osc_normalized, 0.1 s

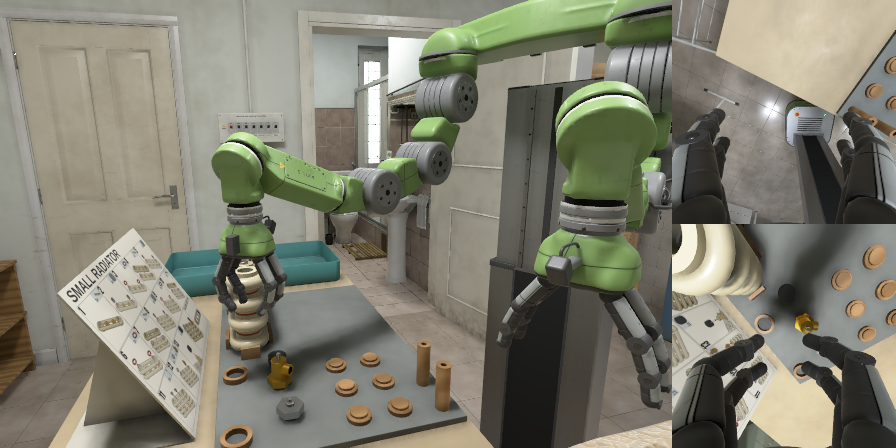R 623 -217 175, -1 -1 -100, -52 86 0, 42, tips 19 -29 147, 18 29 146, -18 29 147, -18 -29 147. L 460 252 210, 0 0 -100, 0 -100 0, 126, tips 18 74 147, 18 -74 147, -18 -74 147, -18 74 147. Base. Camera 925 391 458, -62 -75 -21, -77 64 -2

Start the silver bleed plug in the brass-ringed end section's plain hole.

[0.003, 0.143, -0.102, 0.002, -0.003, 0.187, 0.33, 0.000, 0.000, 0.000, 0.000, 0.000, 0.000, 0.000, 0.000, 0.000, 0.000, 0.000, 0.000, 0.000, 0.000, 0.000, 0.000, 0.000, 0.000, -1.00, 0.000, 0.000, 0.000, 0.000, 0.000, 0.000, 0.000, 0.000, 0.000, 0.000, 0.000, 0.000, 0.000, 0.000, 0.000]
